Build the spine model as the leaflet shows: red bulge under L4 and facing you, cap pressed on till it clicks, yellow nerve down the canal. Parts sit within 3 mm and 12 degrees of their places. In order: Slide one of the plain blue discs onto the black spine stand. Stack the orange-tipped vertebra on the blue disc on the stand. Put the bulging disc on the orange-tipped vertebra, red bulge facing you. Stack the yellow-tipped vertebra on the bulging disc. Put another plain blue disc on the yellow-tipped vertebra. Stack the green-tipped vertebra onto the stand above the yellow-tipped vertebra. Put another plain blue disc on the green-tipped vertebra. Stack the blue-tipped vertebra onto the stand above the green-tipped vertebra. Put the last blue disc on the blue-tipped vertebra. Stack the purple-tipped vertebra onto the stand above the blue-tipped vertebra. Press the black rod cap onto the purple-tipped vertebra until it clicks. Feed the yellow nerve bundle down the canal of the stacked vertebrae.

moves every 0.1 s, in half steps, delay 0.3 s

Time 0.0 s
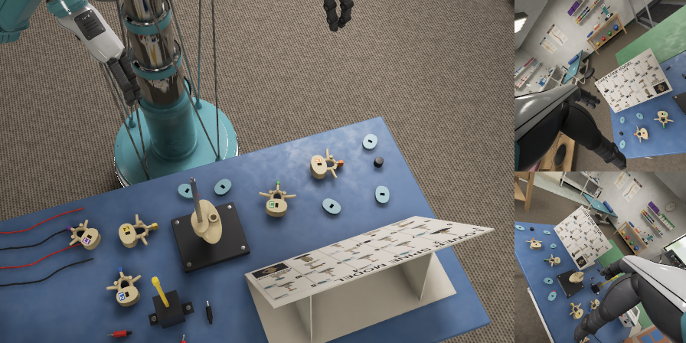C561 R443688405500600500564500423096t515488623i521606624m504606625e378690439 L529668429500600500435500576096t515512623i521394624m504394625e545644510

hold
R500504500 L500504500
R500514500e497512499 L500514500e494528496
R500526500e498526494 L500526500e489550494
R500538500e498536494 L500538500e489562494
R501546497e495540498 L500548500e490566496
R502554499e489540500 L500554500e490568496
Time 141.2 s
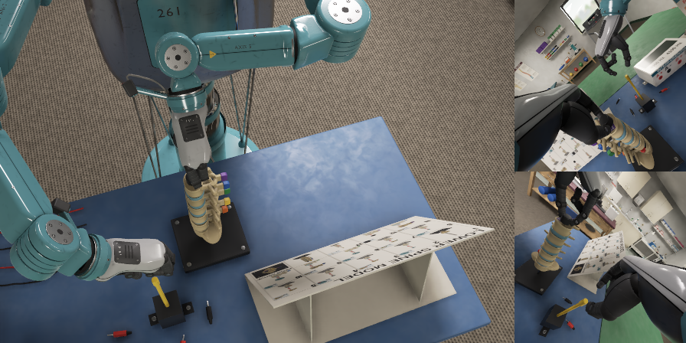C561 R462717325504600500599496515020t515523624i515571626m506543574e398661377 L478711368500600493468506595003t514465623i516439624m507455563e539670417

hold
hold
hold
R500514500t500504500i500496500 Lt503483494i503516494
R500530500i500495499m500500499 Lt499500500i500501500
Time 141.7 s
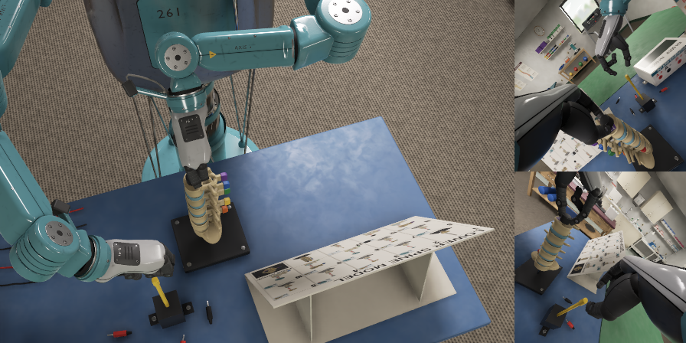C561 R462717325504600500599496515020t515523624i515571626m506543574e398661377 L478711368500600494468506595004t514466623i516439625m507455563e539670417

R502540499t500501500i500498500m500501500 Lt500501500i500499500
R501542497t500502500i500497500m500501500 Lt500501500i500499500
R500538500t500508498i501491498m500500498 Lt501501499i500499499
R500528500t500502500i500498500m500499500 L498496501t501498499i500501499
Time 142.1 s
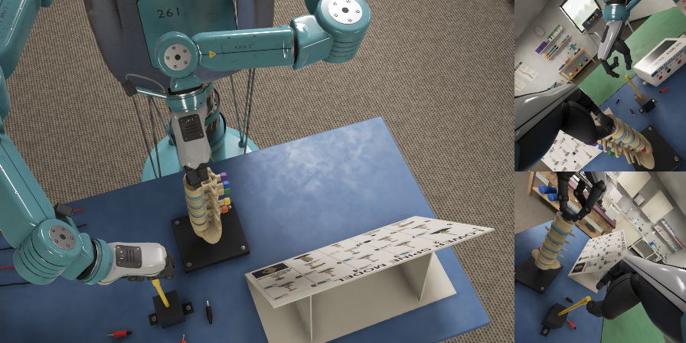C561 R462721325504600500599496515015t515526624i515568625m506543574e399662377 L477711368500600493468506595007t514468624i515438625m507455563e539669417

R500514500t500498501i500503501m500500501 L498486501t501506500i500495500m500500502
Ri499505501 L501472502t501512500i500489500m500499504
L507452506i500489500m500500506e506468500
R500500500 L518438507t501506500i500496500m499500506e519446503
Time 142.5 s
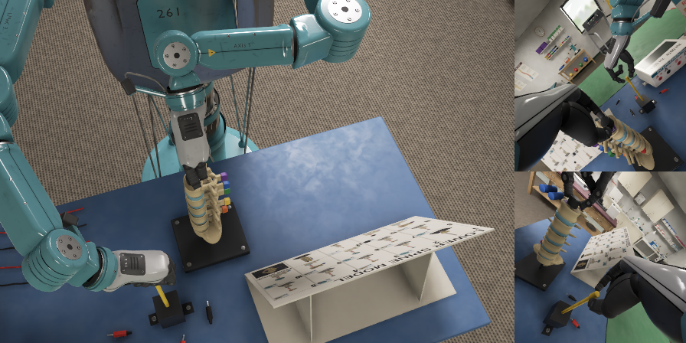C561 R462728325504600500599496515009t515529624i516564625m506543573e400667377 L477710368500600493468506595009t514469623i515435625m507455563e539669417

L546446511502500499500t501501501m499501505e547444513
Re502492499 L576460516504500500500t500499501m500501504e568466523
L592472518505500502500m500500502e583488532
L595480519505500502500m500500502e586494540
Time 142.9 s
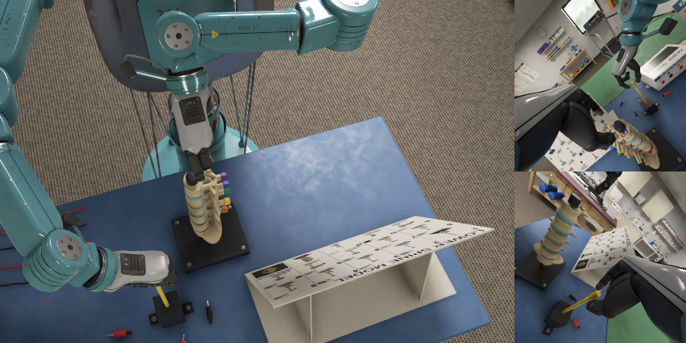C561 R462729325504600500599496515015t515526625i515567625m506544574e400668377 L480699369500600493468507595025t515481624i515426625m506455570e541662417

L594486517504500500500m500501501
L593484515504500500500m500501501
L588488517504500500500m500501501
L578490515504500500500
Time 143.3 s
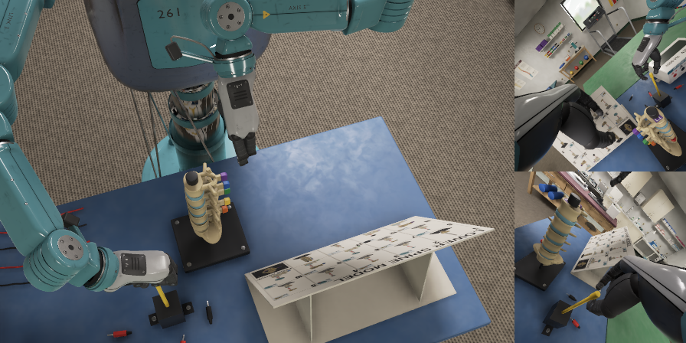C561 R462729325504600500599496515015t515526625i515567625m506544574e401667377 L499693373499600496468503595024t515480625i515426625m506455573e558657424

L559492510
L537494506
L519496503
hold
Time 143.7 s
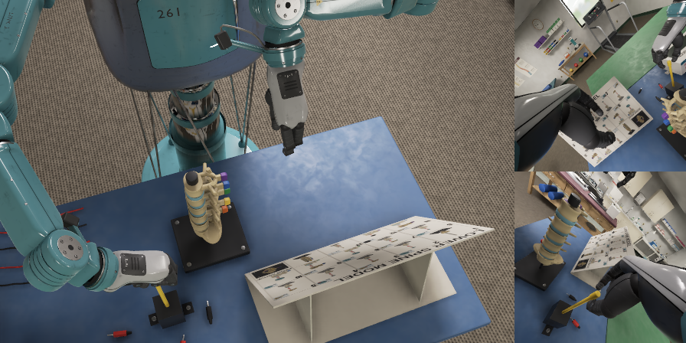C561 R462729325504600500599496515015t515526625i515567625m506544574e400667377 L517691376498600499469501595023t515479625i515427625m506457574e572658434

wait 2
Rt500507500i500495500
hold
Rt500506500i500495500
Rt500506500i501495500
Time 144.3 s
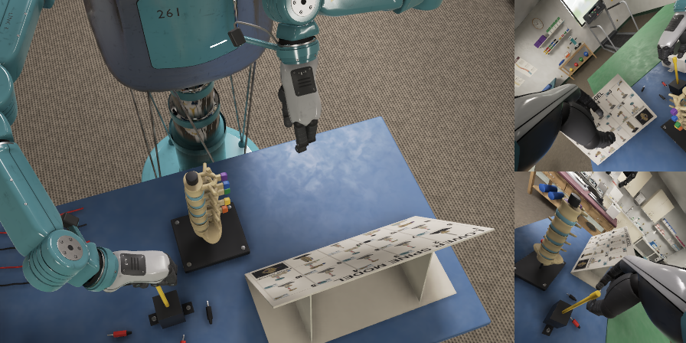C561 R462729325504600500599496515015t515526625i515567625m506544574e400667377 L521690377498600499469500595023t515479625i515427625m506457574e576658437

Rt500505500i501495500
Rt500506500i501495500
Rt500502499i500498499
Rt501508497i501492497m500500498
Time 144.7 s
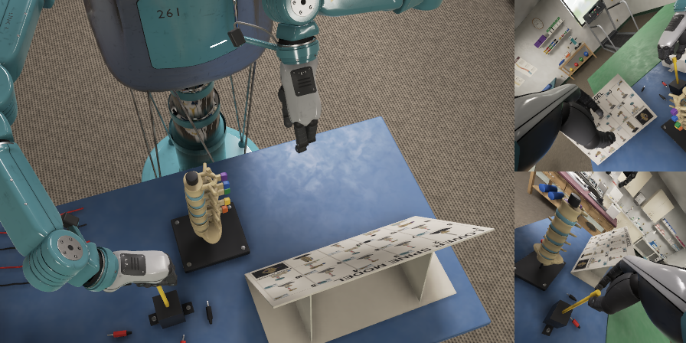C561 R462729325504600500599496515005t515533625i515562625m506544574e400667377 L521690377498600499468500595023t515479625i515427625m506457574e576658437

Rt501515494i502486494m500500497
Rt502519493i503482493m500500497
Rm500500497
Rm500500497
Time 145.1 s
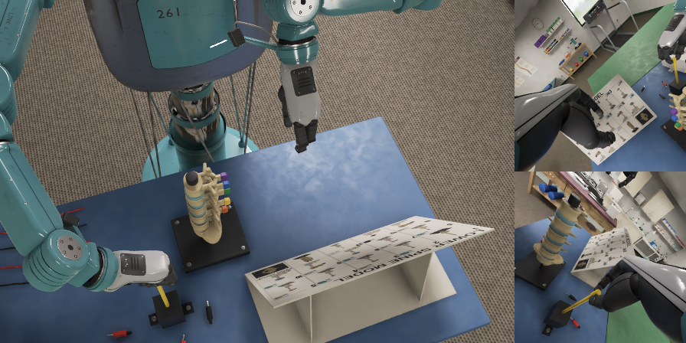C561 R462729325504600500599496515000t515536625i516559625m506544574e400667377 L521690377498600499468500595023t515479625i515427625m506457574e576658437

Rm500500497
Rm500500497
hold
Rm500500497
